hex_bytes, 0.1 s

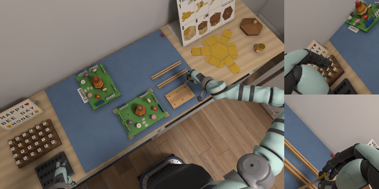R 252 956 418, -16 95 26, -49 -31 81, 11, tips 13 25 105, 21 51 106, 5 47 105. L -292 847 -46, 0 100 0, 53 0 -85, 81, tips 13 10 103, 18 -89 104, 3 -89 105. Base. Camera 1098, 0 95 32, 100 0 0

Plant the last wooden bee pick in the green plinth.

8A885E7147E27F07FCE1E800800800800800800800800800800800800800800800000800800800800800800800800800800800800
